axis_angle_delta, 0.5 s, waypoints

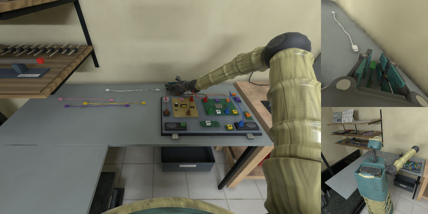R 989 -274 890, 74 52 -42, 58 -82 0, 24. Base. Head -12 42. Camera 132 -19 1494, 72 -16 -67, -21 -98 0

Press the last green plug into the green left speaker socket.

position: 0.0 0.0 0.0; rotation: 0.05 0.09 0.99 0.8; gripper: 0.1
base: 0.0 0.0 0.0
